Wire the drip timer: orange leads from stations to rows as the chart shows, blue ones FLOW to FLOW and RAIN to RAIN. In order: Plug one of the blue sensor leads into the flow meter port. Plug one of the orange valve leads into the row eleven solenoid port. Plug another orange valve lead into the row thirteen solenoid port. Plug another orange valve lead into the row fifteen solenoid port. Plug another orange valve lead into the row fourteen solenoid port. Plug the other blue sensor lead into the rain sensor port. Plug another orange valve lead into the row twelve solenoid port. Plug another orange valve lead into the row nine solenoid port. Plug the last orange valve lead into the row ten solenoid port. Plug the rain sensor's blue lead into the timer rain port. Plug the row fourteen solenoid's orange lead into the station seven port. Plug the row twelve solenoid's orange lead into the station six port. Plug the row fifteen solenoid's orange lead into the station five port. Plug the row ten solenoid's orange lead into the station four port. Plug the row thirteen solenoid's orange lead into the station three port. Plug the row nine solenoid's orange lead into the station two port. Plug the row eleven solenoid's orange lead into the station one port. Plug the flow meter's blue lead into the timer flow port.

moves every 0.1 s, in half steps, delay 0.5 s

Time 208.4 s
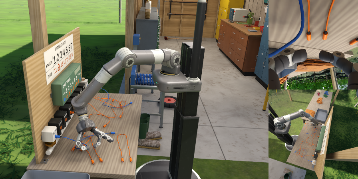C522 R443733581532581450591489541022t500476658i530624657m500521660r470625657e490609638

R505526488
R509542481
R510550477
R510550482
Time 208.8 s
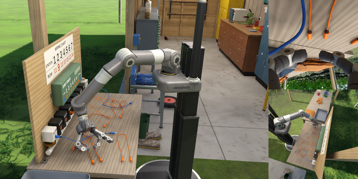C522 R443733580532580450591490541022t500476658i530624657m500521660r470625657e490610638

R506542490
R502534494
R500528497
R500516500
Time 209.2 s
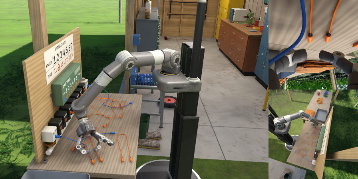C522 R444739577532580450591489541022t500476658i530625657m500521660r470625657e490618637

hold
Rt500500501
hold
Rt500503501m500496500
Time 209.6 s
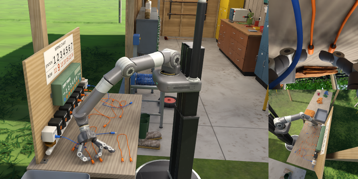C522 R445748575532580450591489541022t500476658i530625657m500521660r470625657e489625637

Rt500505500m500495500
Rm500495500
Rt500504500m500495500
Rt500503500m500495500
Rt500503500m500495500
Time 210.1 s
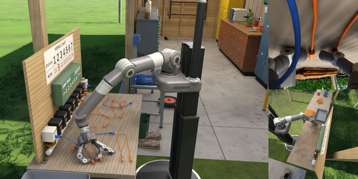C522 R445750575532580450591490541021t500477658i530625657m500521660r470625657e489625637

Rt500504500m500495500
Rt500503498i500499501m500494497r500499501
Rt500508495i500495504m500486491r500496504
Rt500508494i500493506m500485490r500494505
